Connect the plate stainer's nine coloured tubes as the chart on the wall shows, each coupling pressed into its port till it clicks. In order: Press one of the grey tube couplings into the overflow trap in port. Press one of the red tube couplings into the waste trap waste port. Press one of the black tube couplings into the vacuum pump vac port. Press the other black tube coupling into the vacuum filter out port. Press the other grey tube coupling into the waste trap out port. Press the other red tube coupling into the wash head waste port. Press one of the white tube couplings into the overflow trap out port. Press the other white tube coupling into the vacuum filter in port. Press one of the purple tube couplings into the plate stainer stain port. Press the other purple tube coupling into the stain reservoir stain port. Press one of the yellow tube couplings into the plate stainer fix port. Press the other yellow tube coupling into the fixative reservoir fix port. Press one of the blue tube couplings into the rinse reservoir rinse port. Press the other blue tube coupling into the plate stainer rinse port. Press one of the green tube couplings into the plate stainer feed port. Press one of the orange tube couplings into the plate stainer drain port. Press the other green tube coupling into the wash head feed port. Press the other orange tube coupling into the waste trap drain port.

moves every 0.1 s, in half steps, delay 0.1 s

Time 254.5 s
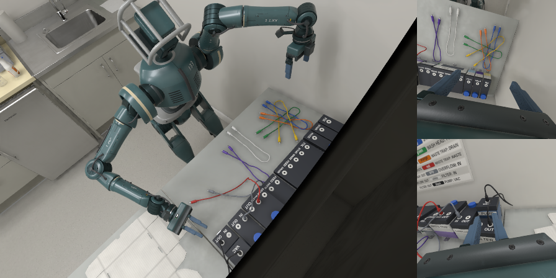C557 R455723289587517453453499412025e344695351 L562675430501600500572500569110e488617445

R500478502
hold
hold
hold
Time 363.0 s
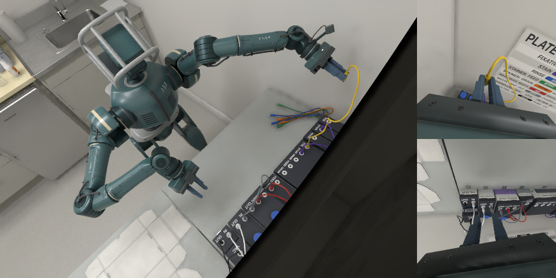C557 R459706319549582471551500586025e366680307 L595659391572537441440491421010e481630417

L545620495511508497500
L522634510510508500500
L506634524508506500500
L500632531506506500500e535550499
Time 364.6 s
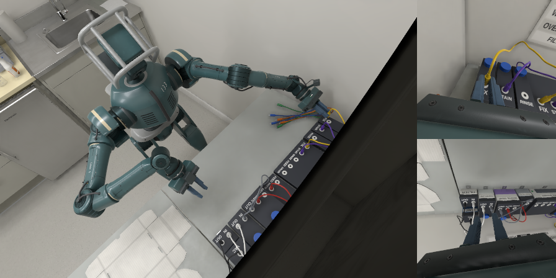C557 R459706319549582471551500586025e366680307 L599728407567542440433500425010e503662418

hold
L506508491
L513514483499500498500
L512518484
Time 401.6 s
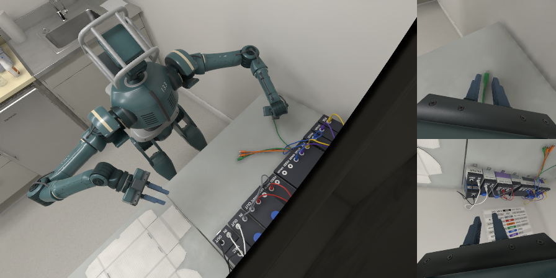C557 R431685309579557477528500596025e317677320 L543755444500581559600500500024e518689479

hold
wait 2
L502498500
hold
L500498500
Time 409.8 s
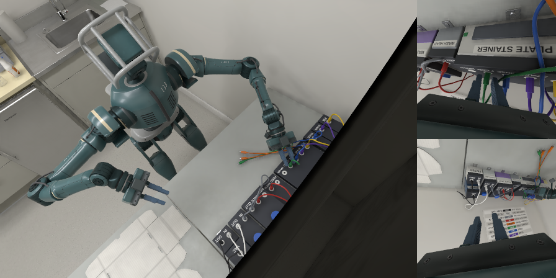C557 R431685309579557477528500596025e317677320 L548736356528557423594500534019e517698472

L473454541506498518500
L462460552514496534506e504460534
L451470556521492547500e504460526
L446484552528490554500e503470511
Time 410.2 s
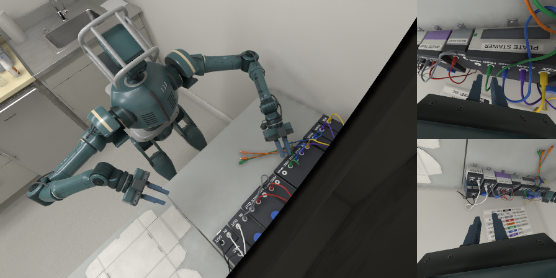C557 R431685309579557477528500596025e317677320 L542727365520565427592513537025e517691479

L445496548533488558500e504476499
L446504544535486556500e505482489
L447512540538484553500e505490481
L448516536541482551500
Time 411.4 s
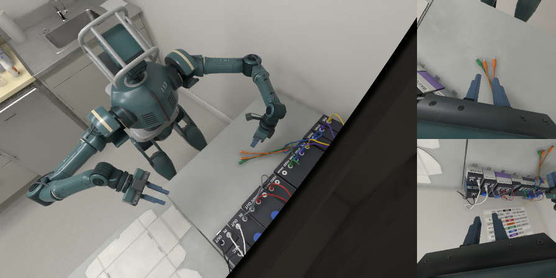C557 R431685309579557477528500596025e317677320 L510740387453588498534520592025e519692460

L465572516539488516500e489526460
L479560509521494507500
L491534504
hold
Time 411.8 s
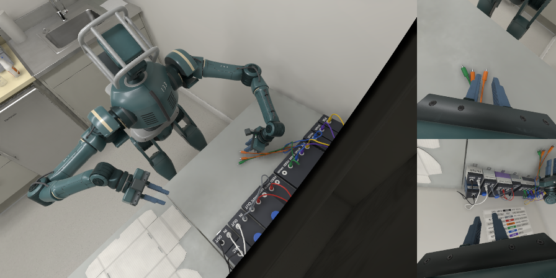C557 R431685309579557477528500596025e317677320 L503754390443581515526500597025e517697454

L500500500500500500500
hold
hold
L489522501500502500500
L481542503500502502500
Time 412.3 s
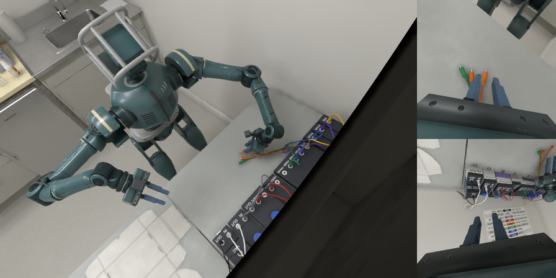C557 R431685309579557477528500596025e317677320 L503754390443581515526500597025e517697454

L483546502500502502500
L494536500
L498524500
L500514500
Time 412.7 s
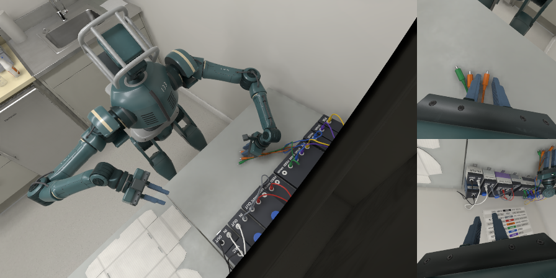C557 R431685309579557477528500596025e317677320 L500763390443580516527500596025e516701453

L500506500
hold
L500506500500500500475
hold
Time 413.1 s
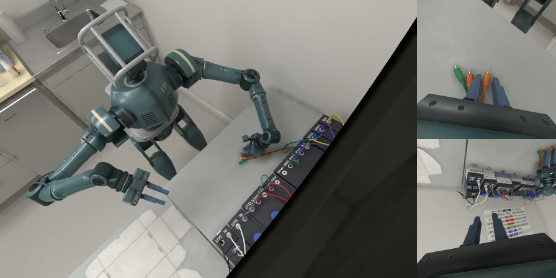C557 R431685309579557477528500596025e317677320 L500763390443580516527500596021e515701453

hold
hold
hold
hold
L507482504
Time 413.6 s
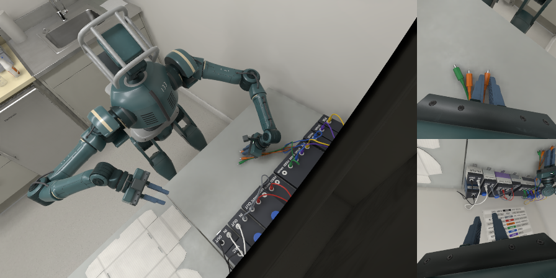C557 R431685309579557477528500596025e317677320 L500763390443580516527500596011e515701453

L517454504497498495500
L533418494490496483500
L543400476485494467500e517438521
L547400454481492452500e515432506
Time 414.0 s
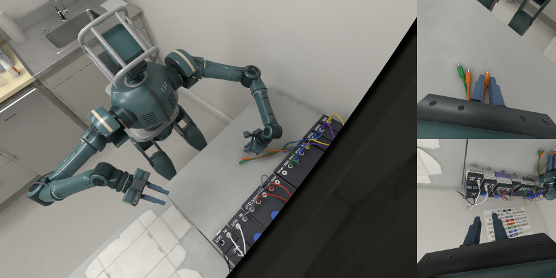C557 R431685309579557477528500596025e317677320 L505752390449585511525502597011e518693457

L543410437478492441500e510436494
L540424423477492436500
L539432417479494435500
L540442415482494434500
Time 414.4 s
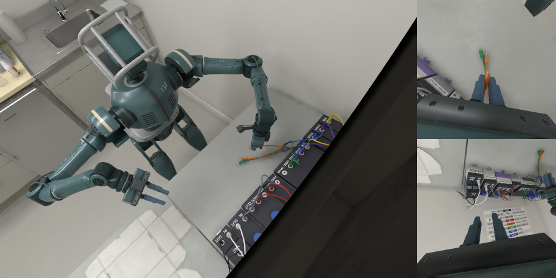C557 R431685309579557477528500596025e317677320 L514734376489599496521507597011e519682452

L538448413482494434500
L538458413482496432500
L543464412485496430500e477470428
L547474413487498431500e471478425
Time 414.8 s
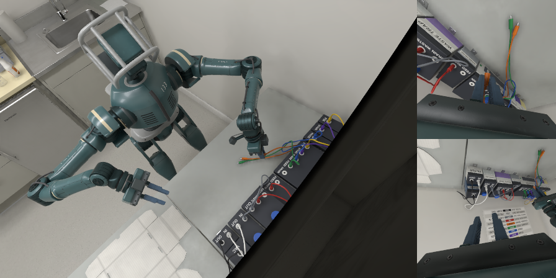C557 R431685309579557477528500596025e317677320 L522724358537592485521508597011e516675439

L553484419490502434500e469488428
L564512444493506438500
L571534472497506448500
L560548507500506469500
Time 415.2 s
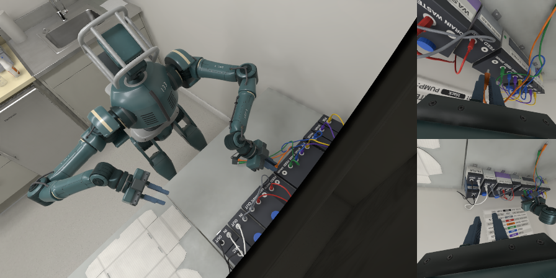C557 R431686309579557477528500596025e317677320 L534723344573565479525503597011e511676428

L541544527
L520528526
L507514512501500502500
hold
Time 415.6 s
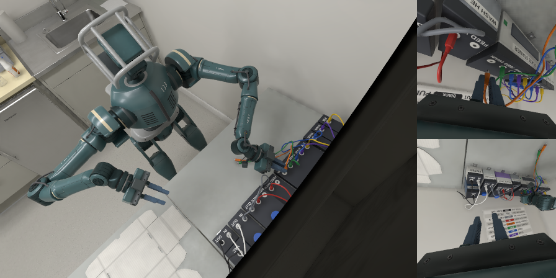C557 R431685309579557477528500596025e317677320 L541729347578558477528501596011e513679432

hold
L500510502
L500518502
L500520502
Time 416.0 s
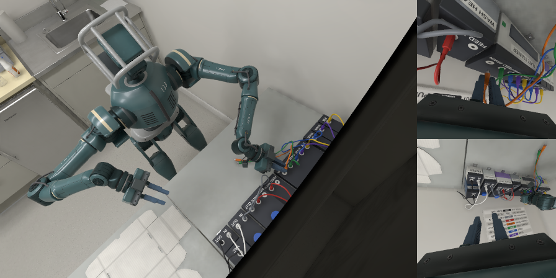C557 R431685309579557477528500596025e317677320 L541731348578559477528501596011e513680432

L500518502
L498522501500500502500
L496528501501500504500e497508495
L495538503502500507500e497510495
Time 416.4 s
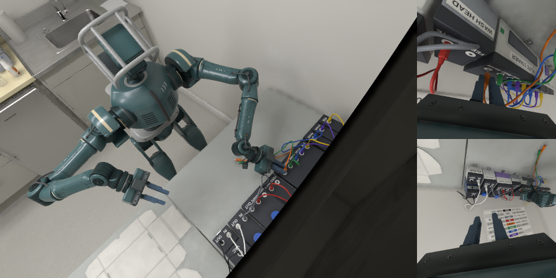C557 R431685309579557477528500596025e317677320 L541734348578559477528501596011e513682431

L493548504504500509500
L491558504505500512500
L488560505507500514500
L488562505
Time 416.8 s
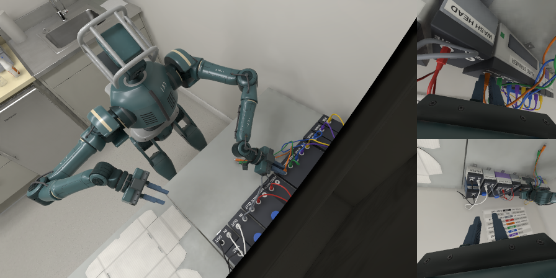C557 R431685309579557477528500596025e317677320 L541736348578558477527502596011e512683431

L490558506507502514500
L493538504506502510500
L498516501503502505500
L500502502501502502500
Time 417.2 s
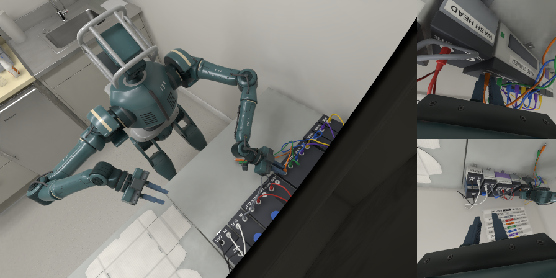C557 R431685309579557477528500596025e317677320 L541736348578558477527502596011e512683431

L502494500502502500500e500488498
L502492500500500498500
L502490500
hold
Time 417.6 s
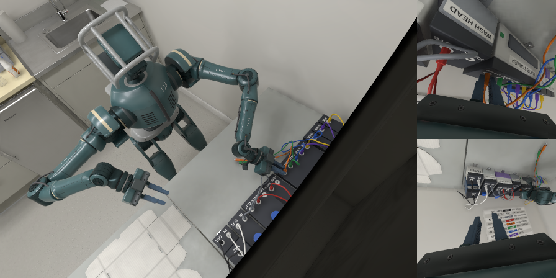C557 R431685309579557477528500596025e317677320 L541736348578558477528501596011e513682431

hold
L500494500500500498510
L500498502500500498508
L495506503
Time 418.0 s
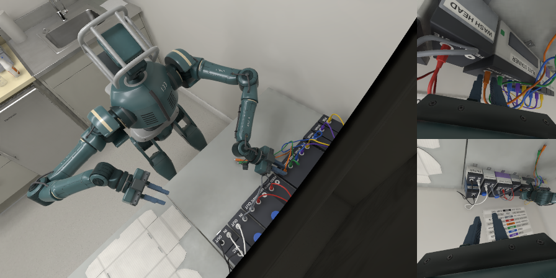C557 R431685309579557477528500596025e317677320 L541735348578558477528501596019e513682431

L493502502500500500500
L482478506500500502500
L467458515498500508500
L445452530499498529500
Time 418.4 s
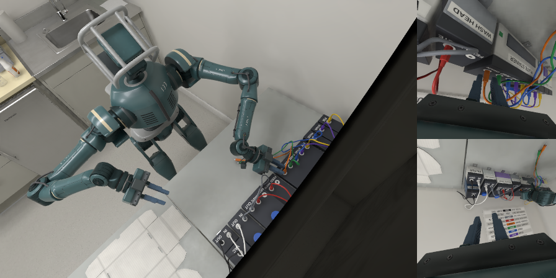C557 R431685309579557477528500596025e317677320 L538731349577559476528502596019e514680433

Re500502500 L430460542499496553506e521470549
Re500504500 L426476547499494568500e521480555
Re500504500 L432496549500494572500e517498554
L439512546502492573500e516512549
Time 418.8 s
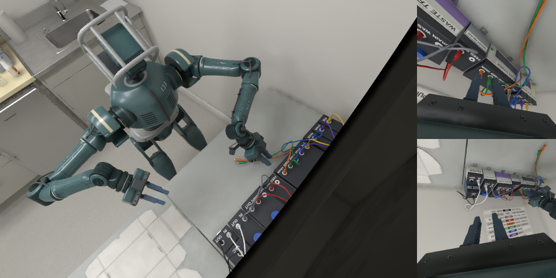C557 R431685309579557477528500596025e317677320 L523726358546586478521514597025e517676443

L443520546504492573500
L446530544509490572500
L448536543511490573500
L450544541513490571500
